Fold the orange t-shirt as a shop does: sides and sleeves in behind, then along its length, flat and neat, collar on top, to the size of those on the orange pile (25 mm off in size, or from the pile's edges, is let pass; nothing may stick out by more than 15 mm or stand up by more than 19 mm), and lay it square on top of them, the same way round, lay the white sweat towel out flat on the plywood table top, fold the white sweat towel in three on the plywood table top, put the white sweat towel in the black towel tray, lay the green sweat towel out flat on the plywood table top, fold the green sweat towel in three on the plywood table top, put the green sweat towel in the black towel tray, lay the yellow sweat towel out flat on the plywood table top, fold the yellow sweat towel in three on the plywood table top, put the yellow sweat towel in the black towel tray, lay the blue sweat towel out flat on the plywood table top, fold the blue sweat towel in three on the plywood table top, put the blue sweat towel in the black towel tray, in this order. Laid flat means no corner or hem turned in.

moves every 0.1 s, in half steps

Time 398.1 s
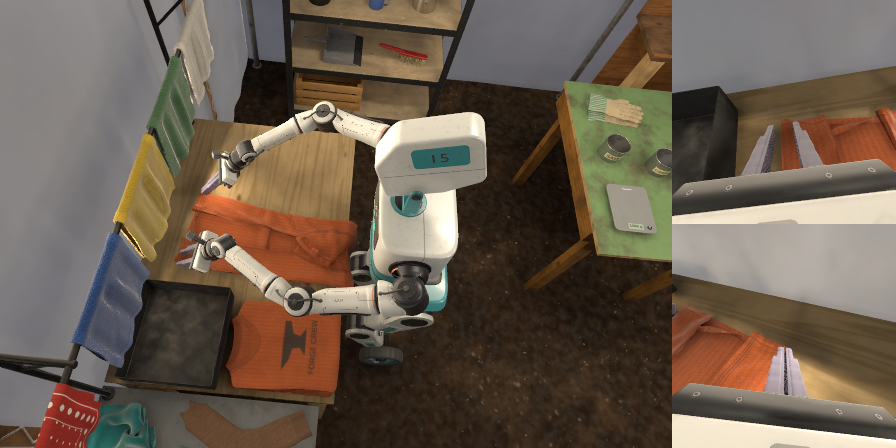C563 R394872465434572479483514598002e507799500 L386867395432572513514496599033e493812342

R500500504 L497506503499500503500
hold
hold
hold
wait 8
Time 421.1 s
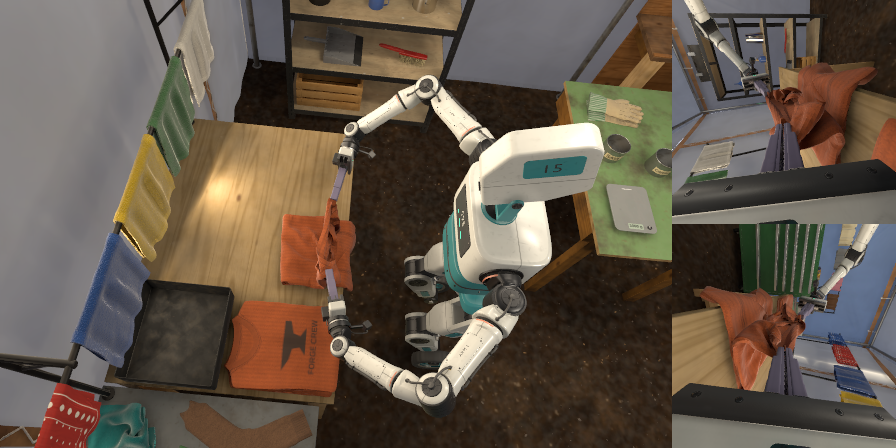C563 R516843444474523406492403478002e594786523 L513843378484523596505597478003e578789278

R494498502505496507500e491494495
hold
hold
hold
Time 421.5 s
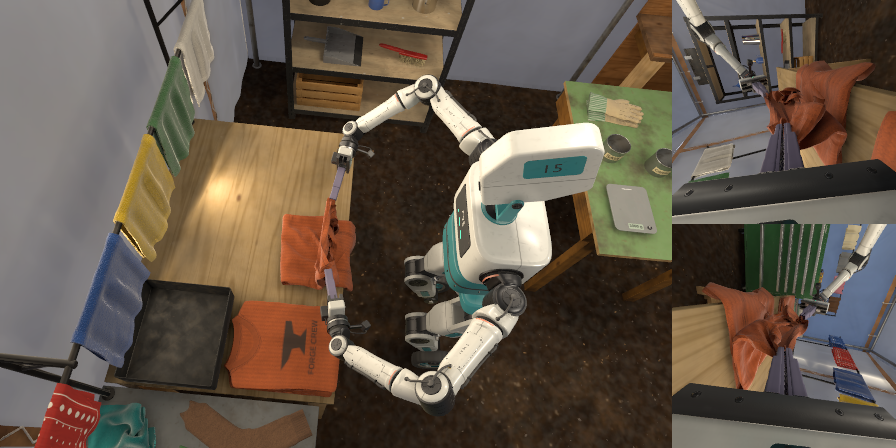C563 R515843445475524406494403477002e593785523 L512843378484524596503597476003e577787279

hold
hold
hold
hold
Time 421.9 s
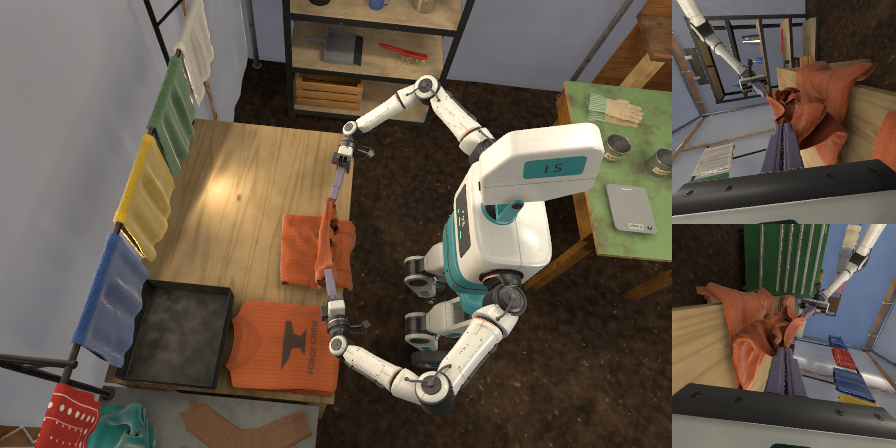C563 R515843445475524406494403477002e593785523 L512843378484524596503597476003e577787279

hold
hold
hold
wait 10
R508502499501502502500 L507504501501500502500
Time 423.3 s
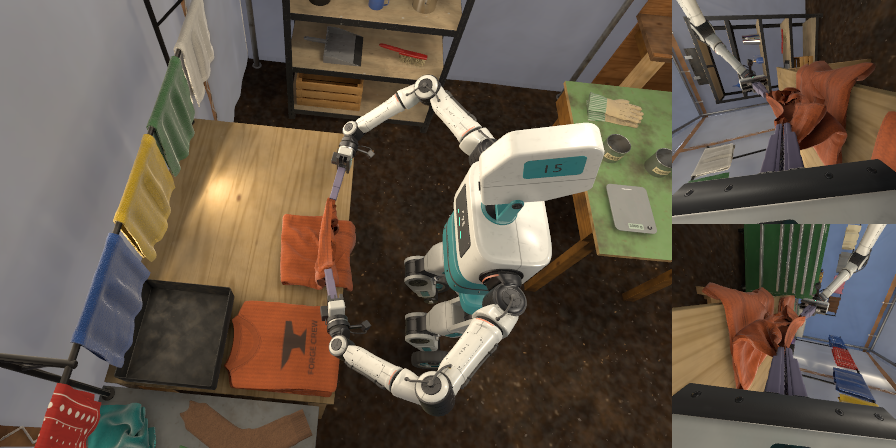C563 R515843445475524406494403477002e593785523 L512843378484524596503597476003e577787279

R514506498499502503500 L515506500501498504500e508500493
R519508499497502503500 L519506499e510502492
R519508499497502503500 L519508499501496502500e513500488
R521508498499504503500 L521510498503496503500e514504488
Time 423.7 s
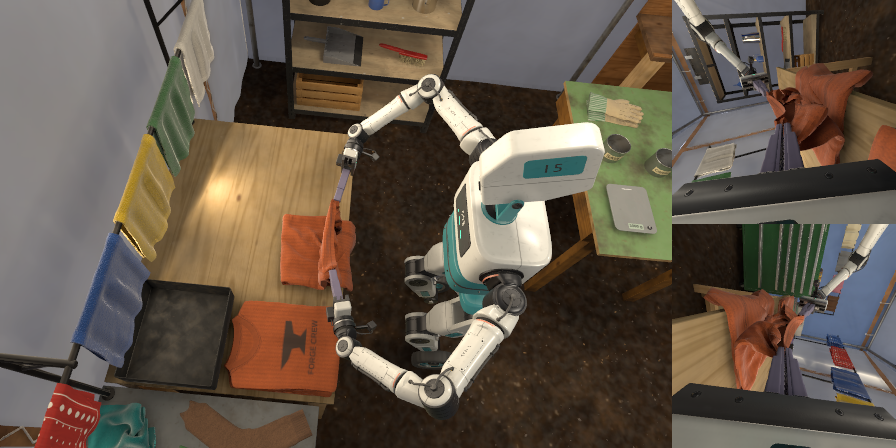C563 R519845444472522406496402478002e597786525 L517845378481522596502597478003e580787277

R522508500499504503500 L521510498504496505500e518514486
R523510499498504505500 L523512497503498503500e518512486
R523512499498504505500 L523512499503498503500
R525514498498502505500 L525514498503496503500
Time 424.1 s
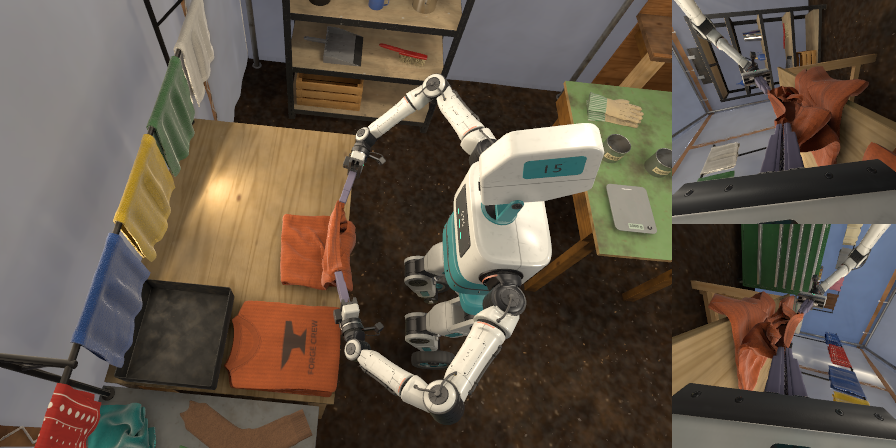C563 R525847444469520407498402480002e602788527 L521847377478519596500598480003e583790274

R525514498498502505500 L525512498502496506500
R527514498495504504500 L525514498502496506500
R530514499495506504500 L528516500504496505500
R528516500496504506500 L530516499504496505500
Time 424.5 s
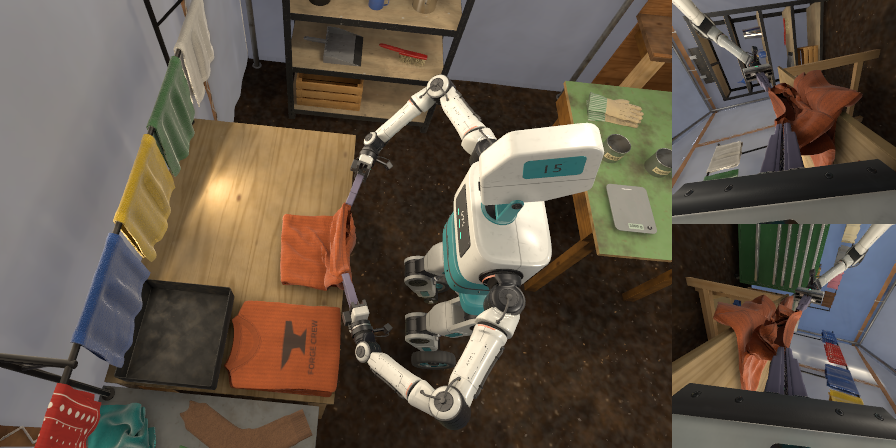C563 R531850444465516408501401483002e607791529 L527850377475516595497598483003e588794271

R527518498497504508500 L527516498504494505500
R529518497497504508500 L529518497505496507500
R532518500496504510500 L532520498506498510500
R534520499496502510500 L532520500507498512500
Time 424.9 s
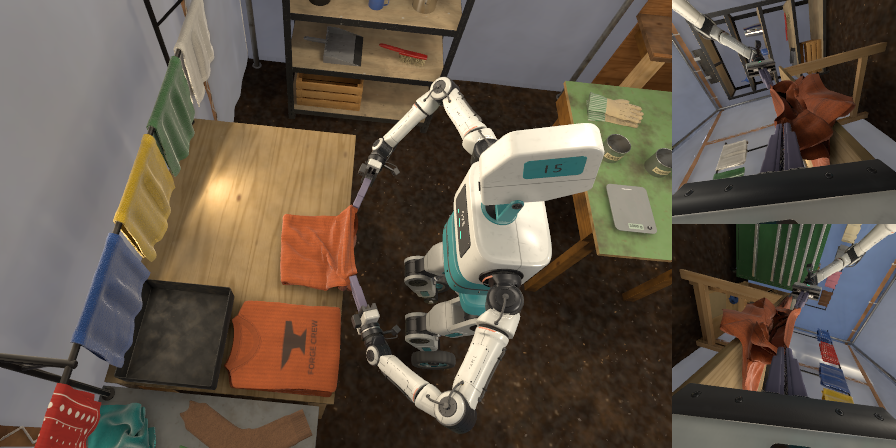C563 R537854443461511408507401486002e611794530 L534854377471511595491599486003e592799270

R534522499496502510500 L534522499506496510500
R533522497494502513500 L533520497506496510500
R532522498494502513500 L532522498506498510500
R527524498494502511500 L530524499507498512500
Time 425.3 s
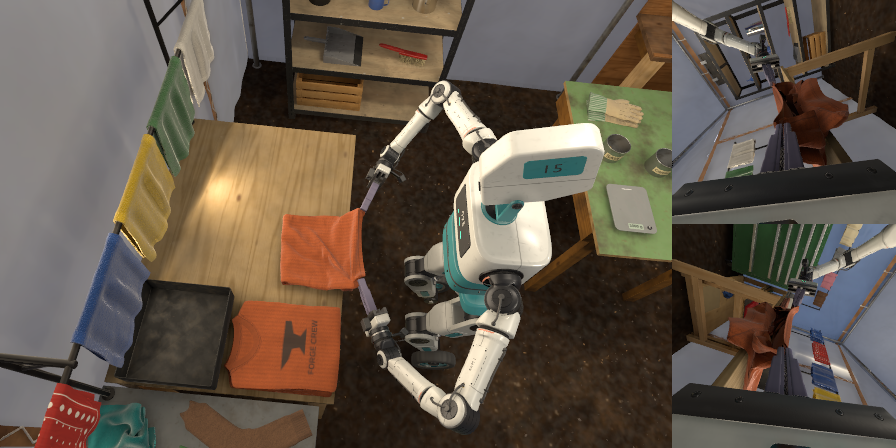C563 R544859443459503409515402489002e613798531 L541859376468504595484598491003e596804269

R525526498494502511500 L526526500507498512500
R522526500494502513500 L521526498507498512500
R517526500495502515500 L517526500505498513500
R514528498497502520500 L513530501506498519500
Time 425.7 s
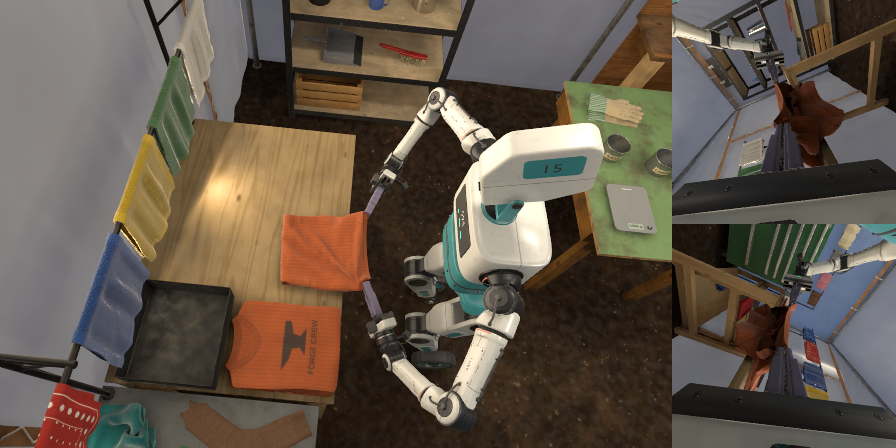C563 R549865443458495409526404493002e611804529 L545865376467496594474596495002e596811271

R512532497498502527500 L511532500506498526500
R508534499499502529500 L511534500505498528500
R506534500498502527500e476544473 L509534501505498528500
R506534500498502527500e477544470 L506534500504498526500
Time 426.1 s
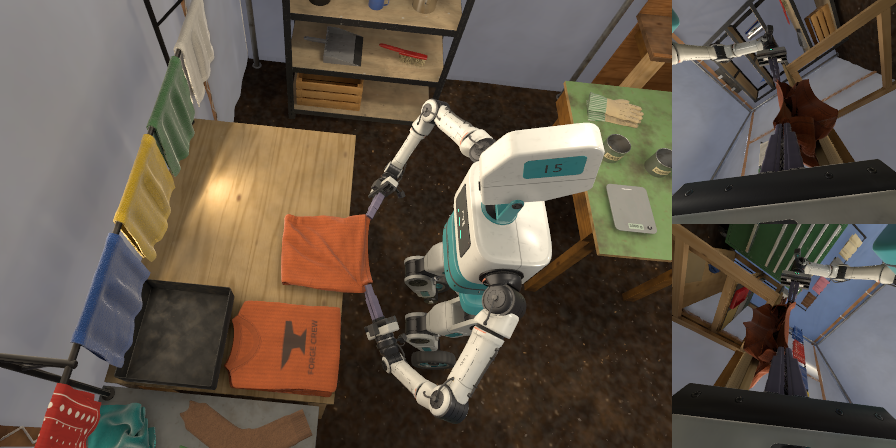C563 R551872443459485410545411494002e607814524 L547872376468485593454589499002e595820276

R506534498500502526500 L504534500503498525500
R501532497499502524500 L501532502503498525500
R497530499499500524500 L498528501503500523500
R496528500500500522500 L496528501502500521500
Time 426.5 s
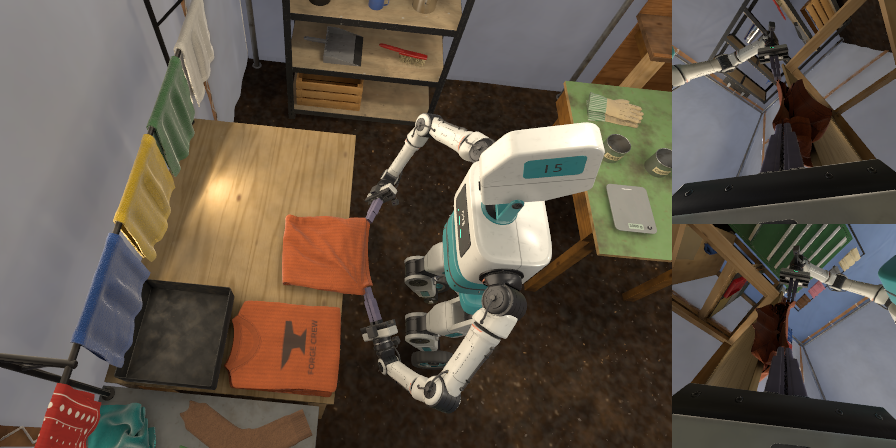C563 R551879442462477410561421495002e603824517 L547879376471477593439579500002e593829283

R494526500501500519500 L494528502502500521500
R491526499501500519500 L492526501501502519500
R491526499499500520500 L489524500501502519500
R489524500499500518500 L487522501502500516500
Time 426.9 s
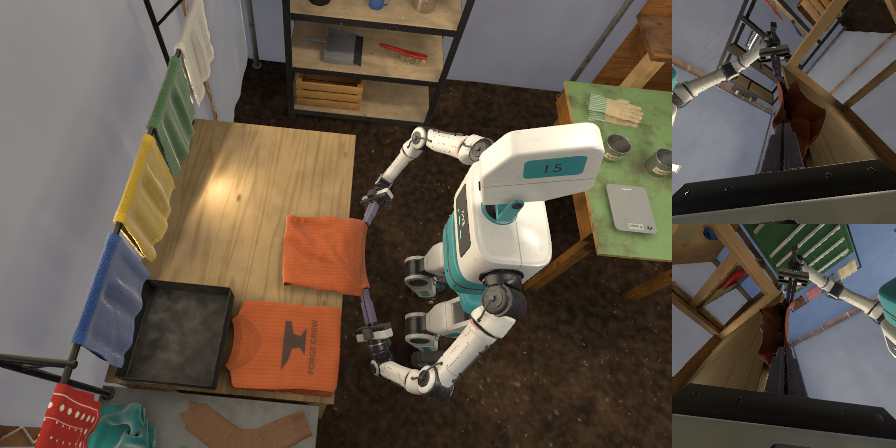C563 R549884442466472410572431495002e601833509 L546884377476472593428569502002e591836292

R487522499500500515500 L488522503502500516500
R487520499502500514500 L488520503502500514500
R487518499500500515500 L488518503502500514500
R487518501499498513500 L487518501501500513500
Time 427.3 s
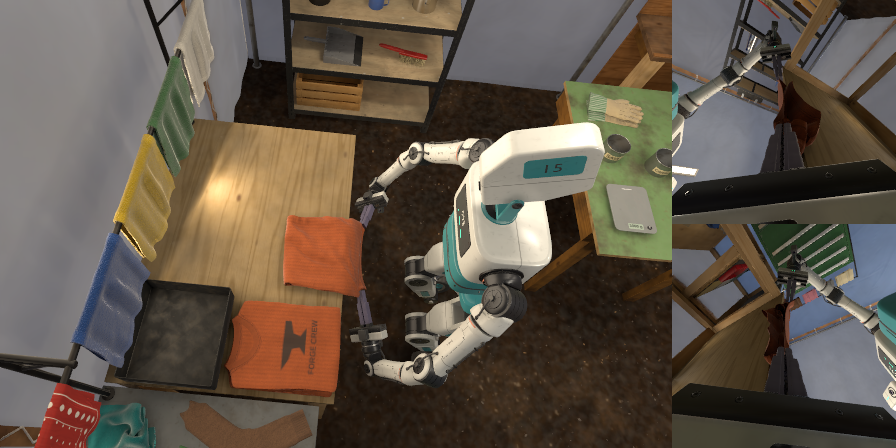C563 R546889442470468410579439496002e599842497 L543889377479468592421561503002e590843301

R489514500500500511500 L489516500501500513500
R494508500 L494510500
R498504501501500502500 L498502501501500502500
R500500500
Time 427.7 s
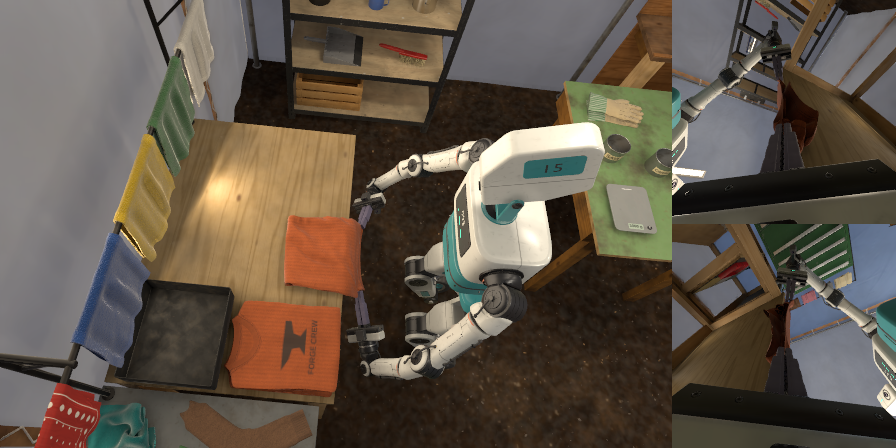C563 R545890442472467410581442496002e598847488 L542890377481467592418557504002e589846308

hold
hold
hold
hold
R498502501
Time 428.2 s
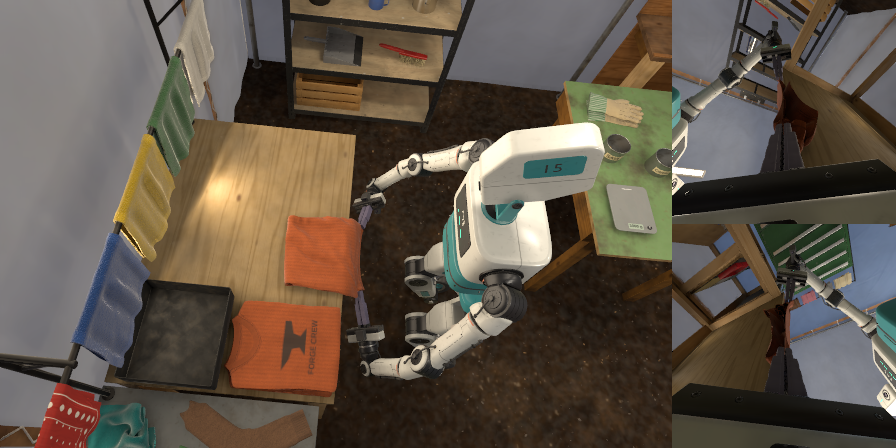C563 R545890442472467410581442496002e598847488 L542890377481467592418558504002e589846308

hold
R500500500498500501500
Re500504494
hold
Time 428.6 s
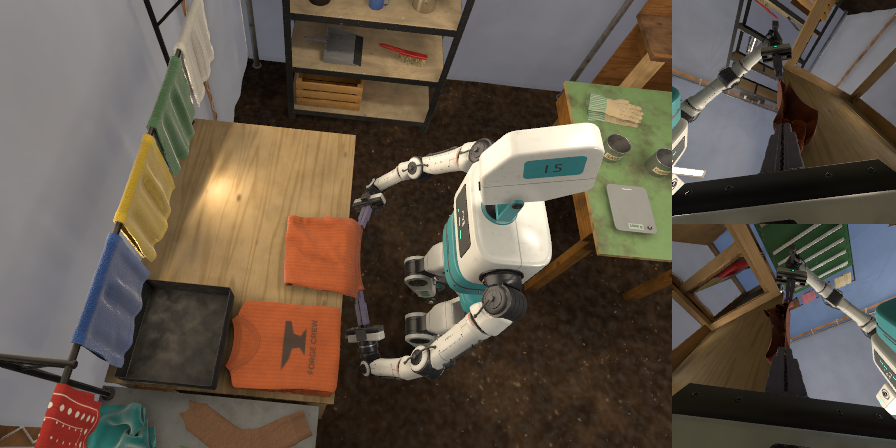C563 R545890442472467410582442496002e598848486 L542890377481467592418558504002e589846308

hold
hold
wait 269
R500496500500500494500 L503496501500500494500
R504490500499500487500 L504488500499500487500
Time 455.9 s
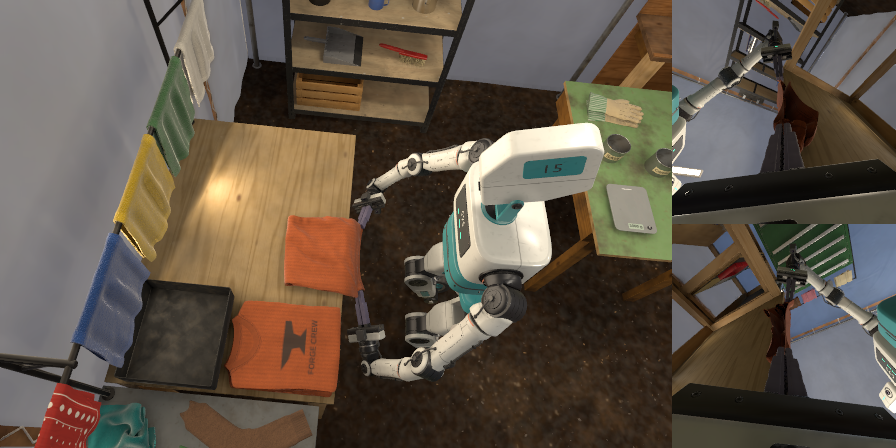C563 R545890442471467410580440496002e598847489 L542890377480467592420560504002e589846306

R507484501500500483500 L506484500500500483500
R506480500499500481500 L506482500499502481500
R506480500501498480500 L506480500498502479500
R506480500500498478500 L506478498500500478500
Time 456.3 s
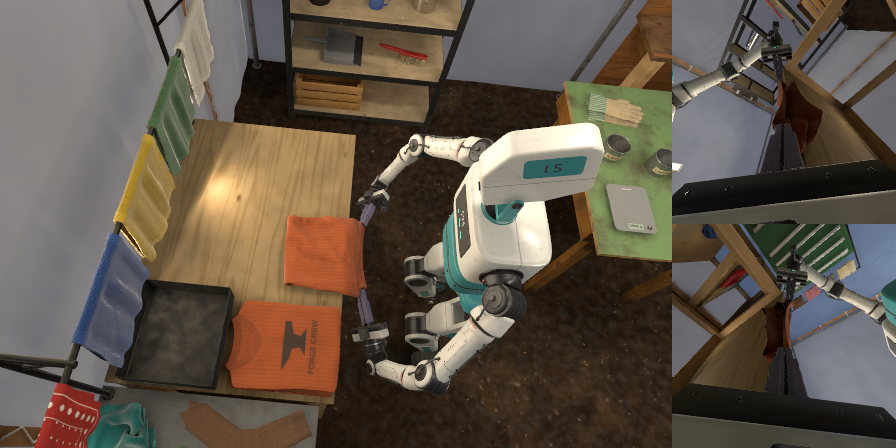C563 R546886442466472410570429496002e598837503 L543885377475472593430572503002e590839296

R504476500498500475500 L504478499499500477500
R504474500498500475500 L504476500498500475500
R504474500498498473500 L503474501500502472500
R502472499497498471500 L502472499499502470500e498458464
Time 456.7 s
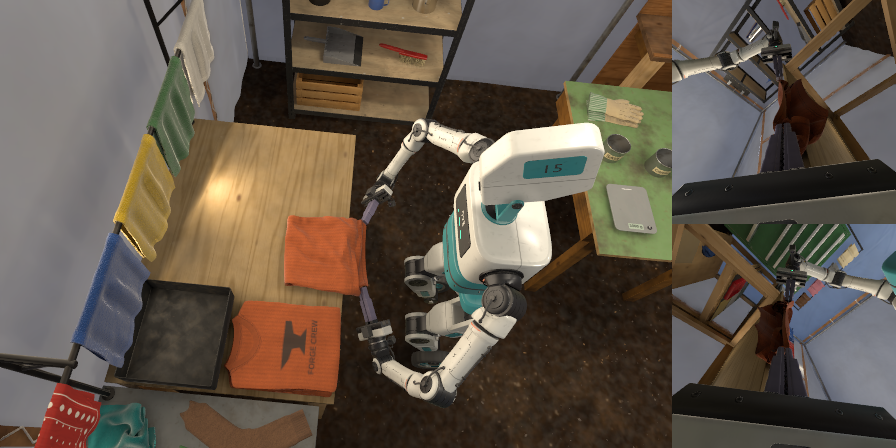C563 R547880442461478410554416498002e600827513 L544880377471478593446584503002e591832287

R500470500499500470500 L499470498499500470500
R500468500501500470500 L499468498497500471500
R498464501501500470500 L498466501496500469500
R496462501501500470500 L496462500496500469500
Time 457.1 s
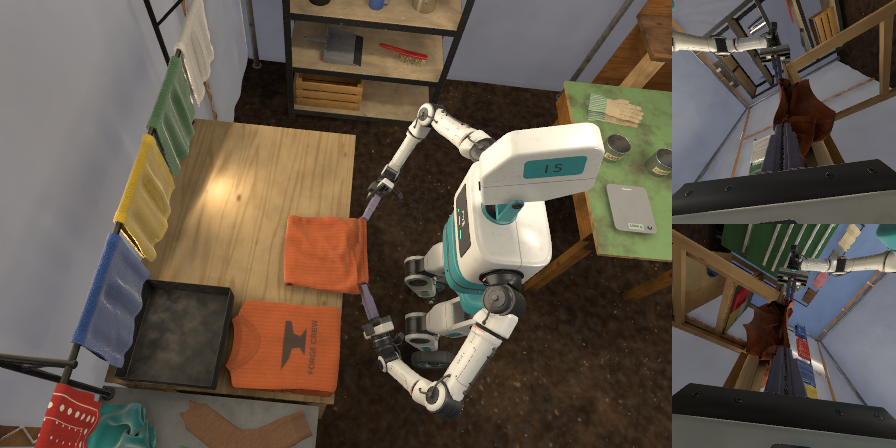C563 R547873442457488411533406497002e604816522 L544873377466488593467594500002e592822279

R494462500501500470500 L494460500498500468500
R491462499499500470500 L492462501498500468500
R489464500498500468500 L489464500496500469500
R488468503499500470500 L487468499497500471500
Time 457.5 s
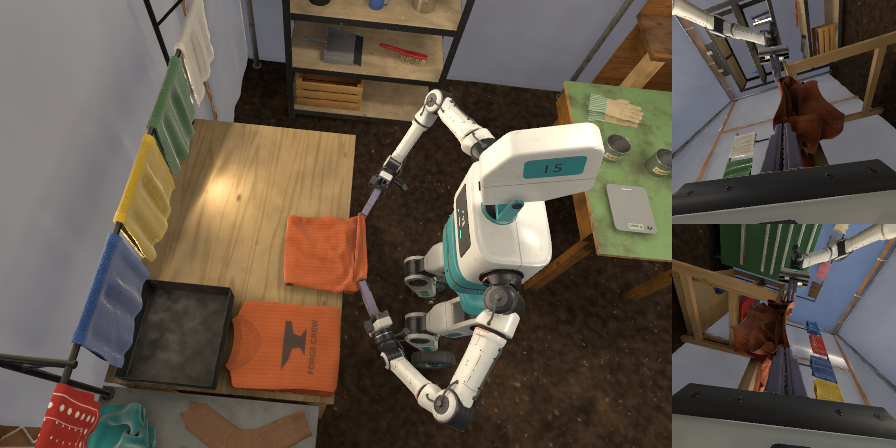C563 R545865442455498411510401497002e609805528 L542865377464498593490599498002e595812272

R484474502502500478500 L483474500498500479500
R477480501502500488500 L477480503498500490500
R466484501503500503500 L467484503497500503500
R458488502505500513500 L458488502495500515500
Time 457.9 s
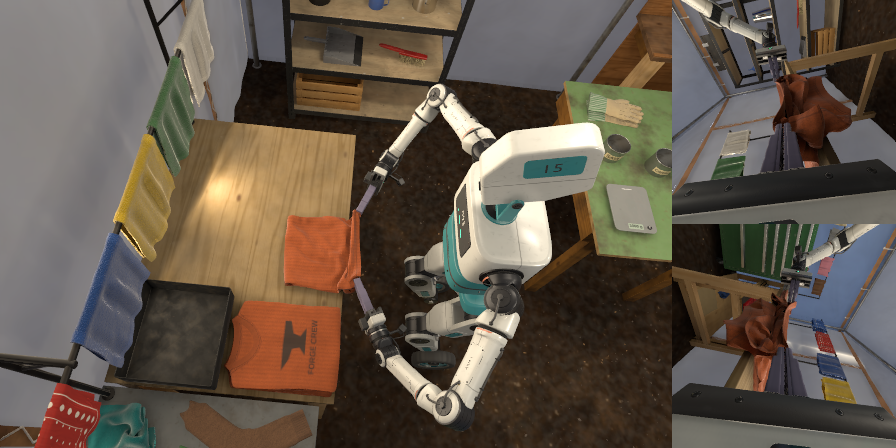C563 R539860443455502411506400495002e609801529 L536861378464502593494600496002e594808271

R468498502505500517500 L468498500496500517500
R483508500502502516500 L483506500498498516500
R494518500502502514500 L494518500501498513500
R498528501503500512500 L498528501501498513500
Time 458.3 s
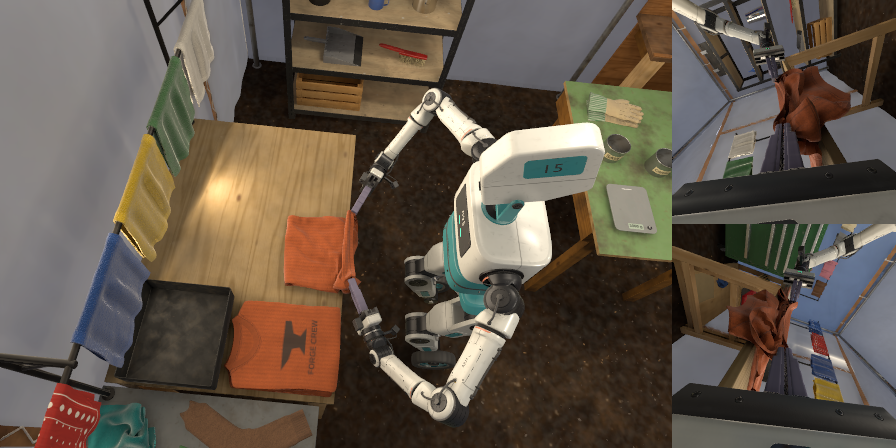C563 R535863443454498411518402493002e606804527 L532863378464498593482598495002e591811273

R498534501502500510500 L500534500501500513500
R500534500499500509500 L500534500499500509500
R500522500500500506500 L500522500500500504500
L500508500
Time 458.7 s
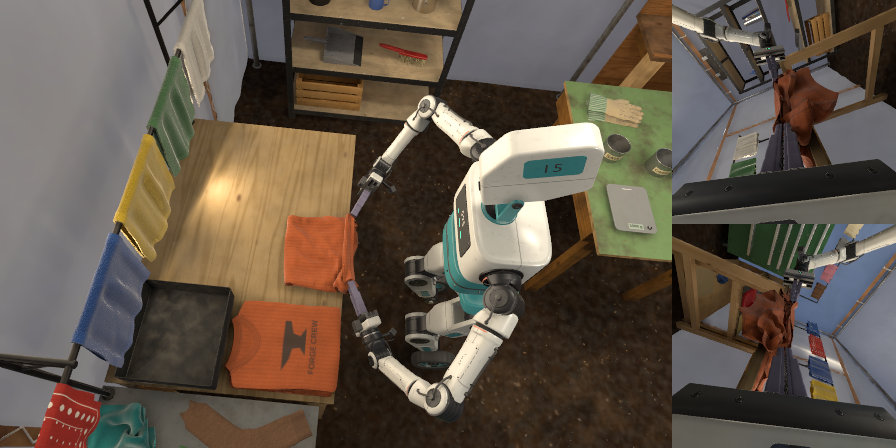C563 R535869443455496411523403493002e603809524 L532868378464496593477597495002e590816276

hold
hold
hold
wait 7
R511498500499500498500 L510498498
